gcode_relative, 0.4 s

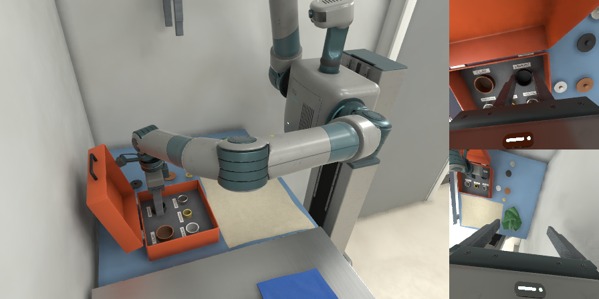R 503 -278 514, 0 0 -100, 9 -100 0, 128. L 653 67 40, 0 0 -100, 0 -100 0, 45. Base. Camera 673 789 749, -26 -78 -57, -95 31 2

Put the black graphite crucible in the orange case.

T2 G91 G1 X-0.1 Y-0.5 Z0.2 A0.0 B0.0 C0.0 S43.6
